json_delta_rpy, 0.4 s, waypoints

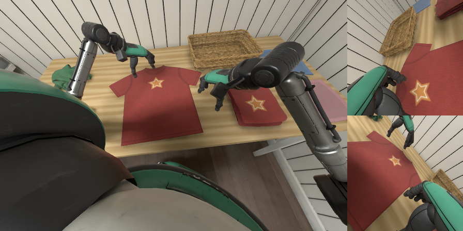R 396 46 155, 0 0 -100, 59 81 0, 83, tips 15 -3 124, 21 95 127, 4 97 125, -12 97 122, -27 97 106. L 454 367 136, 7 7 -100, -90 43 -3, 83, tips 15 3 124, 21 -95 127, 4 -96 125, -12 -97 121, -28 -97 106. Base. Head 26 54. Camera 111 32 492, 43 25 -87, 43 -90 -5

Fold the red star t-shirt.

{"right": {"position": {"x": -53.7, "y": 67.6, "z": -12.8}, "rotation": {"roll": 0.9, "pitch": -0.2, "yaw": 15.9}, "grip": 0.84, "thumb": {"thumb_x": 0.0, "thumb_y": 2.4, "thumb_z": 0.0}, "index": {"index_x": 1.0, "index_y": 1.3, "index_z": -2.1}, "middle": {"middle_x": 0.0, "middle_y": -3.3, "middle_z": 0.0}, "ring": {"ring_x": 0.0, "ring_y": -3.2, "ring_z": 0.0}, "little": {"little_x": 0.0, "little_y": -2.0, "little_z": 0.9}}, "left": {"position": {"x": 22.0, "y": 45.2, "z": -10.2}, "rotation": {"roll": 2.1, "pitch": -0.8, "yaw": -7.5}, "grip": 0.85, "thumb": {"thumb_x": 0.0, "thumb_y": -2.9, "thumb_z": 0.0}, "index": {"index_x": 0.0, "index_y": -2.0, "index_z": -2.0}, "middle": {"middle_x": 0.0, "middle_y": 2.0, "middle_z": 0.0}, "ring": {"ring_x": 0.0, "ring_y": 1.9, "ring_z": 0.0}, "little": {"little_x": 0.3, "little_y": 1.4, "little_z": 0.7}}}
